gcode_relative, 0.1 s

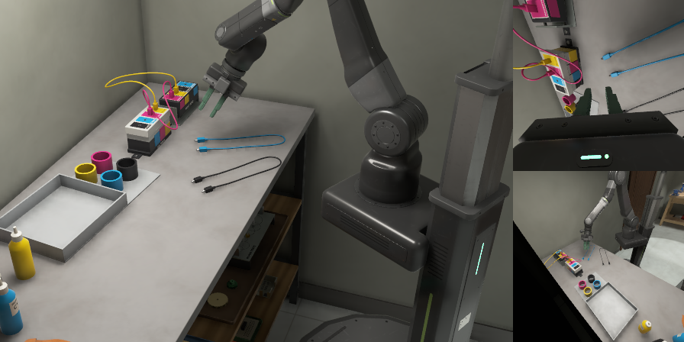R 585 153 968, 30 42 -86, -72 -48 -49, 26. Base. Camera -735 1158 1810, 63 -57 -53, -67 -75 1

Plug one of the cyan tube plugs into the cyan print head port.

G91 G1 X-3.6 Y-2.0 Z-2.0 A2.2 B2.0 C-3.9 S25.9
